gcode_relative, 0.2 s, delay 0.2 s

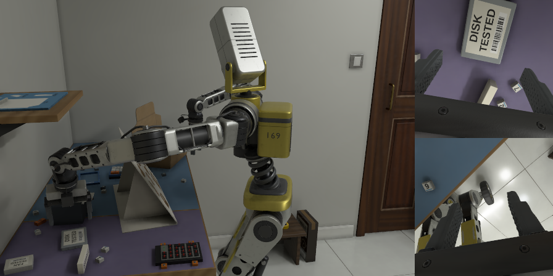R 300 -290 117, 0 0 -100, -17 -99 0, 60. L 529 390 105, 11 -18 -98, -85 -52 0, 102. Base. Camera -125 1341 685, 21 -93 -29, -98 -22 -1

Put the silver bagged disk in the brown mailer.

T2 G91 G1 X6.7 Y-12.6 Z-28.9
